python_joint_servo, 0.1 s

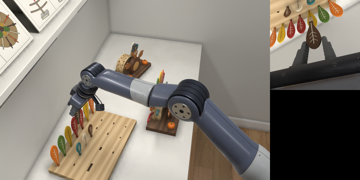R joints 17 63 30 7 62 -5, 775 -201 297, 44 -3 -90, 23 97 8, 33. Torso joints 577. Base. Camera 380 481 1096, 16 -72 -68, -98 -22 0
arm.servo_j([0.305, 1.100, 0.519, 0.119, 1.077, -0.087])
arm.gripper.move(0.033)
torso.move(0.577)
base.move(0.000, 0.000, 0.000)

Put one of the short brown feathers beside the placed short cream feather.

arm.servo_j([0.348, 1.099, 0.481, 0.137, 1.117, -0.115])
arm.gripper.move(0.022)
